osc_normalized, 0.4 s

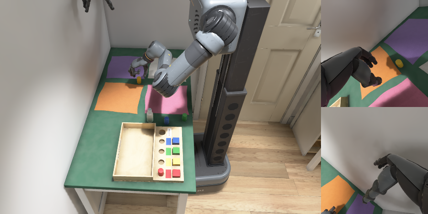R 553 -159 527, 0 0 -100, 100 0 0, 96, tips 17 -13 122, 29 106 123, 6 107 125, -18 107 121. L 388 -136 135, 0 0 -100, -97 24 0, 43, tips 16 -17 124, 26 -77 125, 6 -76 125, -13 -40 66. Base. Camera 378 1017 1051, -7 -69 -72, -100 10 0

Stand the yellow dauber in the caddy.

[0.000, 0.000, 0.000, 0.000, 0.000, 0.000, -1.00, 0.000, 0.000, 0.000, 0.000, 0.000, 0.000, 0.000, 0.000, 0.000, 0.000, 0.000, 0.000, 0.042, -0.302, -0.040, 0.007, 0.001, -0.017, 0.10, 0.000, 0.000, 0.000, 0.000, 0.000, 0.000, 0.000, 0.000, 0.000, 0.000, 0.000, 0.000, 0.000, 0.000, 0.000]
